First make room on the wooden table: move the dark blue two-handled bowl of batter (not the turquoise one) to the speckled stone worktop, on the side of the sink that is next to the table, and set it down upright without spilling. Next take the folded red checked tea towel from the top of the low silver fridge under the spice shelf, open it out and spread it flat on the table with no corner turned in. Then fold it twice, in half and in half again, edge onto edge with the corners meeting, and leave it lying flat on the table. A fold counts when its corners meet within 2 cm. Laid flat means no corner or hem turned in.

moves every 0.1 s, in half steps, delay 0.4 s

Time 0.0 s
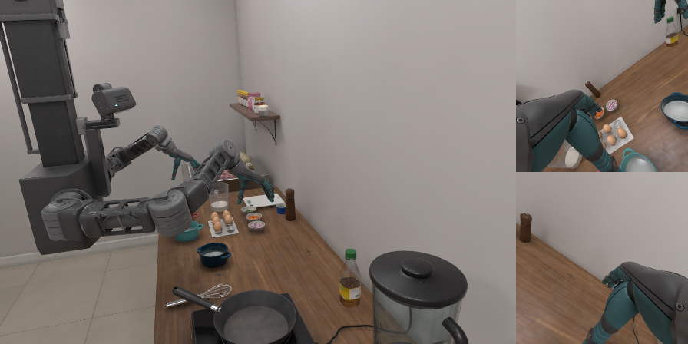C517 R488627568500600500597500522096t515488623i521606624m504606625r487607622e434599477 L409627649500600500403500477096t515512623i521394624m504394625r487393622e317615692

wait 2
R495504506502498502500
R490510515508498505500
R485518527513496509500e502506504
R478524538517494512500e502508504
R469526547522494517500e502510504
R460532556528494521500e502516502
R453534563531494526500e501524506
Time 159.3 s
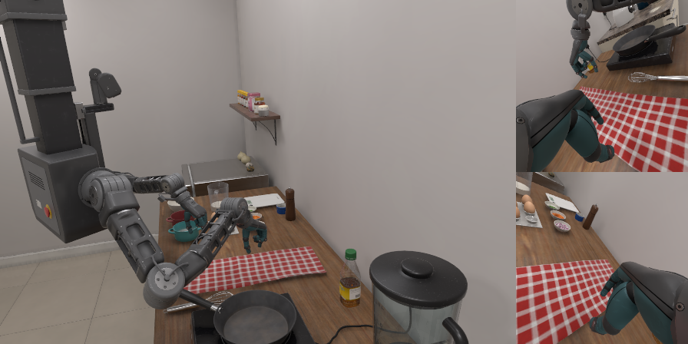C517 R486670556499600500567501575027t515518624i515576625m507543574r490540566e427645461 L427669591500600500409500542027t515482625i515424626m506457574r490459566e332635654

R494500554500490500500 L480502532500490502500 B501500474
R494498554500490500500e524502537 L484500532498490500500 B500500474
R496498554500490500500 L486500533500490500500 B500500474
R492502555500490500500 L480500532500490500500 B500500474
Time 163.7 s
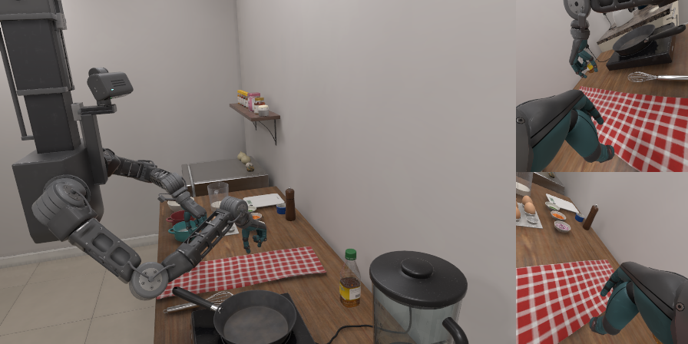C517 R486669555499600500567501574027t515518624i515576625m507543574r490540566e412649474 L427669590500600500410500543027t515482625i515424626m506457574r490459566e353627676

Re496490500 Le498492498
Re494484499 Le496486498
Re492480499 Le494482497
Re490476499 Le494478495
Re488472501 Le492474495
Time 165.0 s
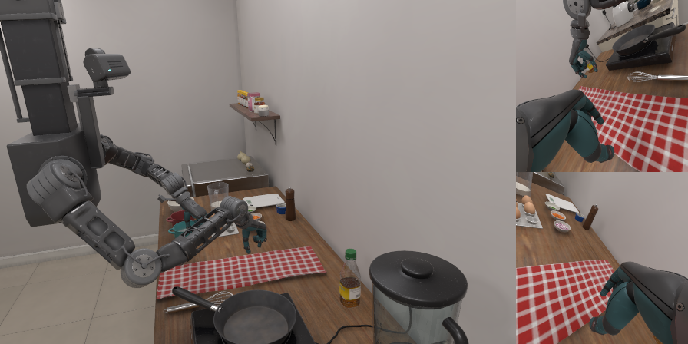C517 R486670555499600500567501574027t515518624i515576625m507543574r490540566e409638474 L427669590500600500410500543027t515482625i515424626m506457574r490459566e351617675

R500498500e496486502 L500498500e498488498
Re498492500 Le498492498
hold
hold
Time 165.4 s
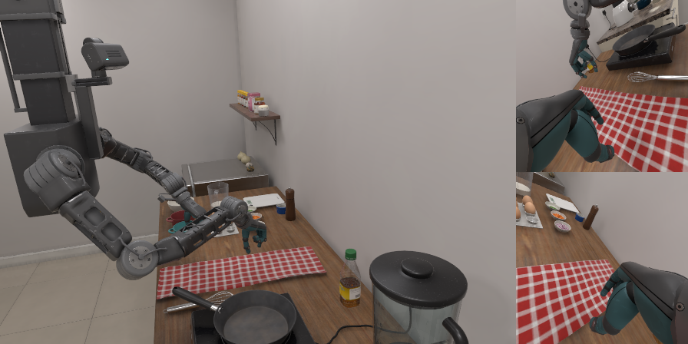C517 R486670555499600500567501574027t515518624i515576625m507543574r490540566e406631475 L427669590500600500410500543027t515482625i515424626m506457574r490459566e350611673

hold
hold
R496504500500506500500 L512504501500494500500
R492510499500512500500 L524512505500488500500
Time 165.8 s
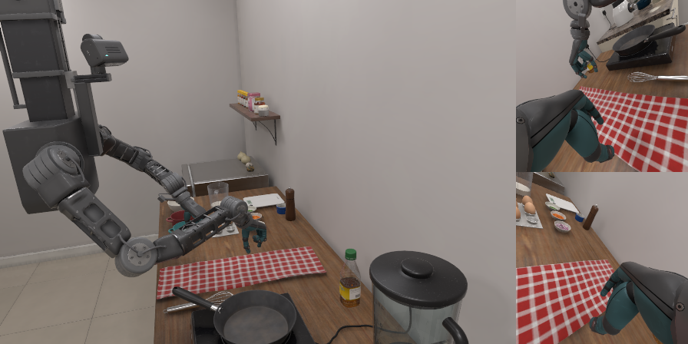C517 R486670555499600500567501574027t515518624i515576625m507543574r490540566e406630475 L427669590500600500410500543027t515482625i515424626m506457574r490459566e350610673

R484518498500518500500 L537520508500482500500
R480524498500524500500 L549526511500476500500
R478528500500530498500 L559530512500470500500
R476530499500534498500 L565534513500468500500
R474530499500534500500 L567534513500466500500
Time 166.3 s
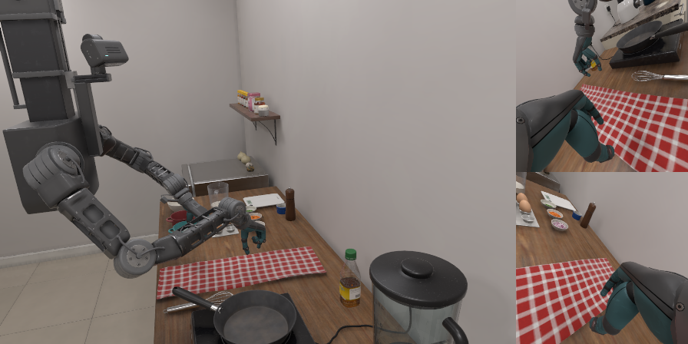C517 R484671555499600500572501569027t515518624i515576625m507543574r490540566e404632475 L431671591500600500407500536027t515482625i515424626m506457574r490459566e351613671

R474532499498534500500 L567534513500466500500
R474532499498534500500 L567534513502466500500e535522456
R474532499500534498500 L567534515502468500500
R478528500500530498500 L561530513500470498500
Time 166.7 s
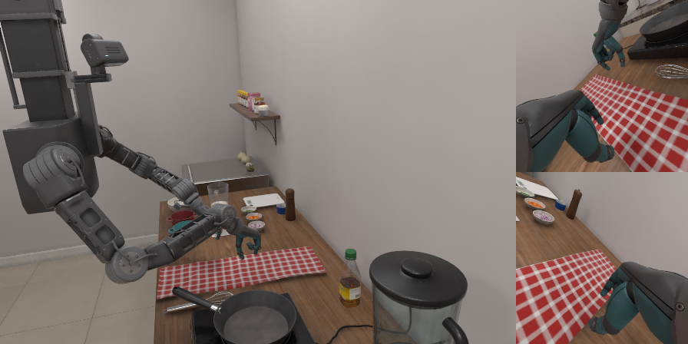C517 R479678555499600501586500551027t515518624i515576625m507543574r490540566e397637476 L444678594500600500401500515027t515482625i515424626m506457574r490459566e357619663

R480524500498526500500 L551526512500474498500
R484518500498520500500e487508509 L537520508502480500500
R490512499500514500500e498502500 L527512507502488500500
R496506498 L514506502500494498500
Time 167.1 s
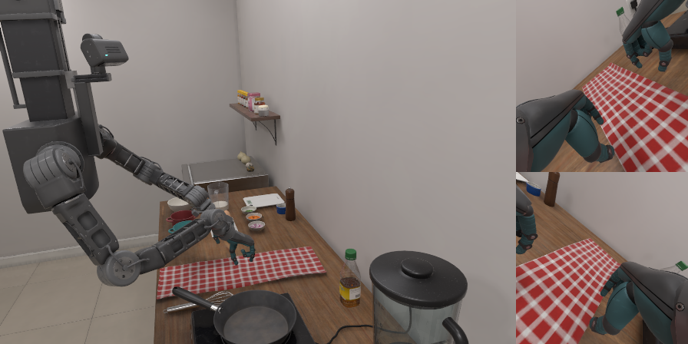C517 R474684554500600500596500529027t515518624i515576625m507543574r490540566e390641479 L457685597499600499400499492027t515482625i515424626m506457574r490459566e364623654

hold
hold
L500498500500500500500
R500502500t500499500i500501500 L502502500t500501500i500499500
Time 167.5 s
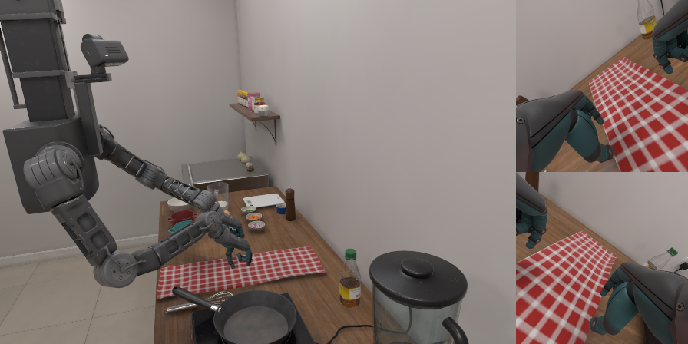C517 R472687554500600500598500519027t515518624i515576625m507543574r490540566e388642480 L463688598500600500402500482027t515482625i515424626m506457574r490459566e367625649

R502518500 L506516501
R506536499500500498500i500501500 L508534503500500498500
R508552499500502498500 L512552503500502496500
R508558499500502496500e508498503 L514560504
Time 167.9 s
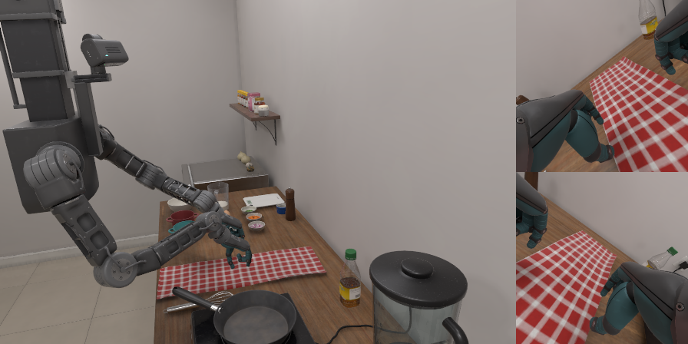C517 R472687554500600500598500519027t515518624i515576625m507543574r490540566e388642480 L463688598500600500402500481027t515482625i515424626m506457574r490459566e367625649

R506552501e517492494 L510552503
R506538497e515492494 L506538503500500498500
R502528498 L502528500
R500524500 L500524502
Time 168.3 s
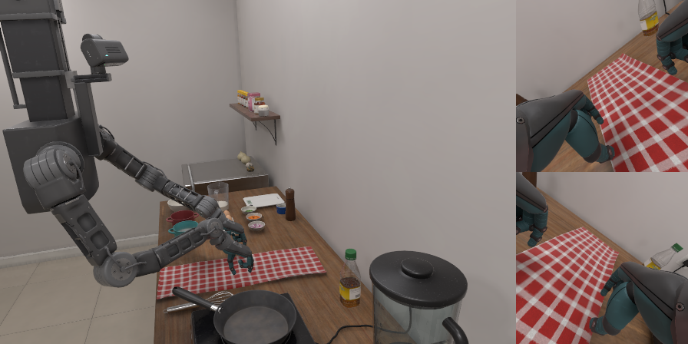C517 R473696554501600500598499518028t515517624i515577625m507543574r490540566e388642481 L466697599501600500402501482028t515483624i515424626m506457574r490459566e368627645

R498514500 L500516500
R500504500
Li500499499
hold
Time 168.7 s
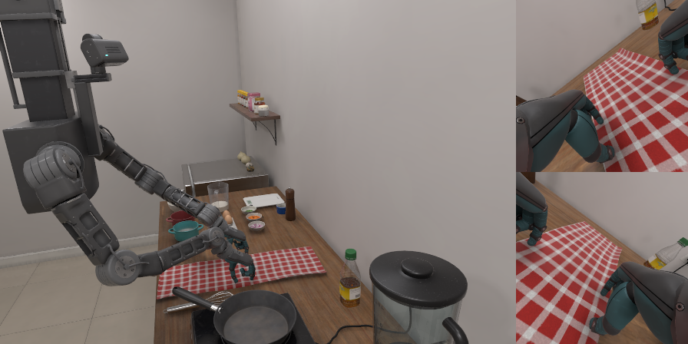C517 R474703554502600500598498518028t515517624i515577625m507543574r490540566e390641481 L466703600502600500402502482028t515483624i515424626m506457574r490459566e368629643

hold
R500500500 Lt501499500
R500504500 L498504500
R500508500 L498506500
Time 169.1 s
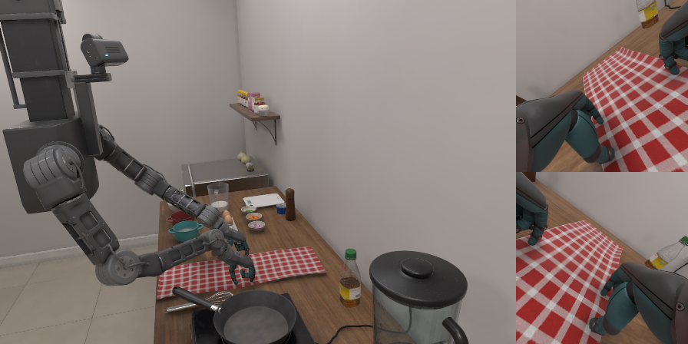C517 R474704554502600500598498518028t515517624i515577625m507543574r490540566e390641481 L467704600502600500402502482029t514484624i515423625m506457574r490459566e368629642

R500510500 L498508500
R498512500
Lt502498500
R496512498i500501500 L496508500
Rt502502501
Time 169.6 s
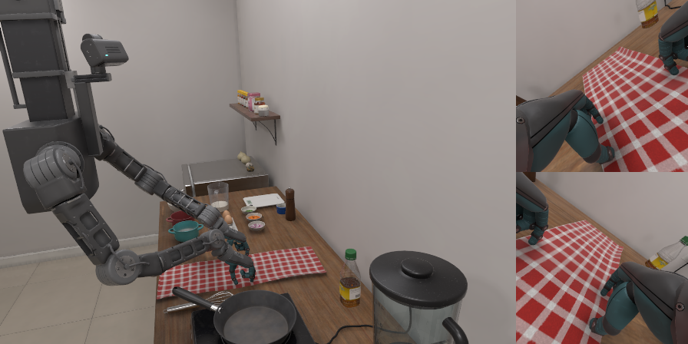C517 R474704554502600501598498518029t515516624i515577625m507543574r490540566e390641481 L467704600502600500402502482030t514485624i515423625m506457574r490459566e368629642

Ri500502500 Lt502495500i500503500
Rt502507500i500495500 Lt502489499i501509499m500500498r500500498
Rt501513500i500490500 L496510500t502477496i502520496m500500497r500500497
R496510496t502508499i501494499 Lt504465490i504531490m500500497r500500497
R496510496t503523495i503481495m500500497r500500498 Lt504466488i504529489m500500497r500500497
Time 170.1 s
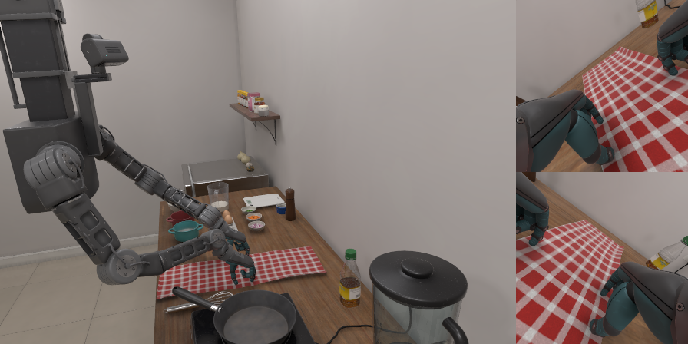C517 R475704554501600501598499518030t514515624i515576625m507543574r490540566e390641482 L467705600502600500402502482030t514485624i515423625m506457574r490459566e368629642

Rt504535489i504470489r500500497 Lt503476491i503520492m500500497r500500497
R498508498t504533488i504471488m500500497r500500497 L498504502i503519492m500500497r500500497
Rt503524491i504480491m500500497r500500497 L498508504i503518492m500500497r500500497
R498508498t502519493i503483493m500500497r500500497 Lt503484494i503515494m500500497r500499497
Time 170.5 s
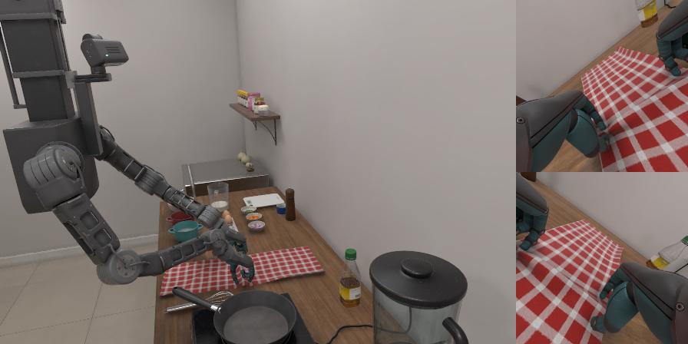C517 R474704554501600500598499518015t515524623i516565624m507543574r490540566e390641482 L467706599502600500402502482000t515462620i517445620m506457570r490459563e368629642

Rt501514495i502487495m500500497r500500497 Lt501491498i500509498m500500497r500499497
R498510498t501509497i501490497m500500497r500500497 L496510502t501496499i498504499m500500497
Rt500505499i500494499m500500497r500501497 Lt500498500i498502500m500499498r500499498
R496512498t500502500i500497500m500500497r500501497 Lt501499501i499500501
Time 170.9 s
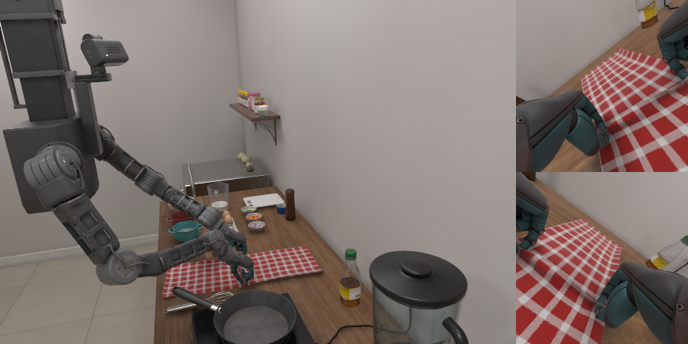C517 R474705554502600501598498518000t516539621i517555622m507544569r490540562e390641482 L467705599503600500402502482000t516461621i519445622m506457566r490459559e368629642

Rt501505499i501495499m500500497 L494512503t501497500i500503500m500499500r500499500
Rt502517494i503485493m500501499r500502500 Lt503486495i502513495m500500502r500500502
R494512495t504528487i505475486 Lt505474488i505525487
Rt504529486i505474485m500501499r500501500 Lt505471486i505527485m500499500r499500500
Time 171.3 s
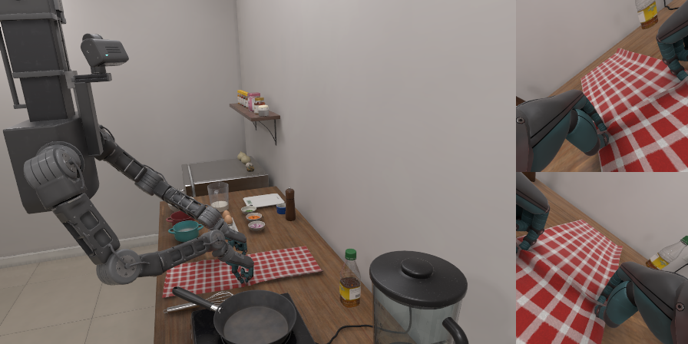C517 R475705554502600501598498518000t515537622i517554623m507544566r490541558e390641482 L467705599503600500402503482000t514462622i516445623m506456563r490458556e368629641

R494510497r500500499 L493512505r500500499
Rt504529486i505473485 L494510503t505471486i505527485m500499498
Lr500499499
Rt504529486r500501499 Lt505471485i505528484
Ri506471484
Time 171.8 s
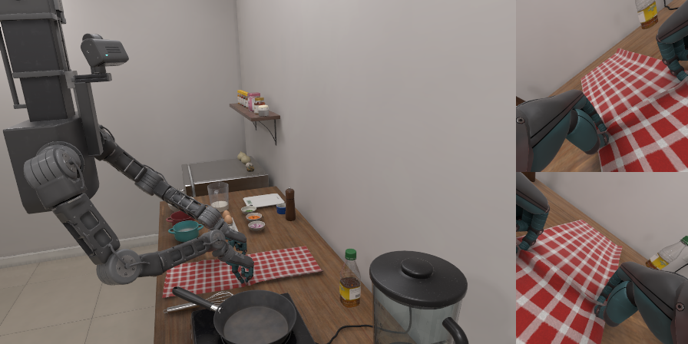C517 R475705554502600501598498518000t515539622i517554623m507545564r490543557e390641482 L467705599503600500402503482000t514461622i517445623m506455564r489457557e368629641

hold
Rt504529485
Rt504530485m500500499 L493508505
R492496495 L491494505
R490482495498500502500 L489480507t505471485
R492472495i506470483 L491468505
R498470498t504531485 L498468504
R500480498 L500478502
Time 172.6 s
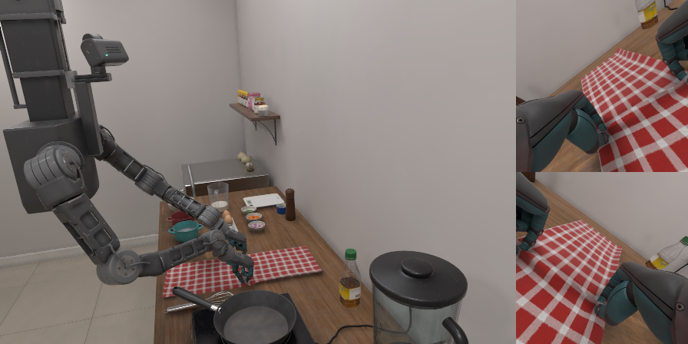C517 R475704554502600501598497518000t515539622i517554624m507545563r490544556e390641481 L467705599503600500402503482000t514460622i517445624m506455563r489456556e368629642

Rt504532484
Ri506469482 L500500502
hold
hold
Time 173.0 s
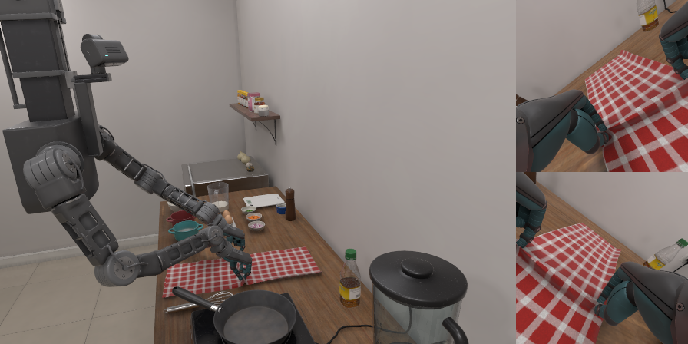C517 R474699554502600500598498518000t515539623i517554624m507545562r490544556e389641480 L466699600502600500402502482000t514460622i517445624m506455563r489456556e367628645

hold
R494484497 L494484499
R488464497 L486464498
R478440496 L478440498
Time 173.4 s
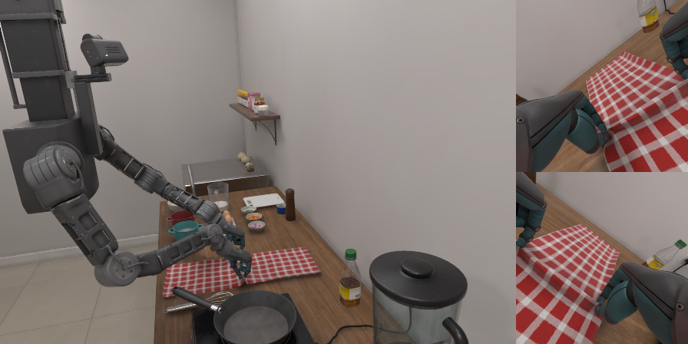C517 R473699554502600500598498518000t515539623i517554624m507545562r490544556e389641480 L466699600502600500402502482000t514460622i517445624m506455563r489456556e367628645

R472422497500500502500 L470422497e492482535
R466408496 L466408494502500502500
R462402496 L462402494
R454402493500500502500e500496482 L457400491500500502500
